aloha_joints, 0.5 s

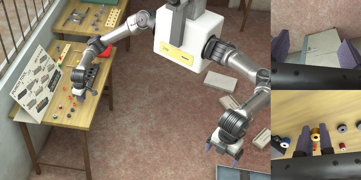R joints 23 49 -30 103 -127 98 -79, 462 -363 57, 1 0 -100, 94 33 1, 17. L joints 123 53 -119 63 108 -98 6, 577 511 436, 0 0 -100, 0 100 0, 94. Torso joints 366. Base. Camera 1327 685 1428, -57 -44 -70, -62 78 2
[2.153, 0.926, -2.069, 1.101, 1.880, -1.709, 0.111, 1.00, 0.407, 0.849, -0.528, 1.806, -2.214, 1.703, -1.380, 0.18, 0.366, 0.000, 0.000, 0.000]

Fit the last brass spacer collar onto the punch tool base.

[2.154, 0.925, -2.069, 1.100, 1.880, -1.710, 0.111, 1.00, 0.082, 1.153, -0.292, 2.046, -2.032, 1.591, -1.358, 0.00, 0.366, 0.000, 0.000, 0.000]
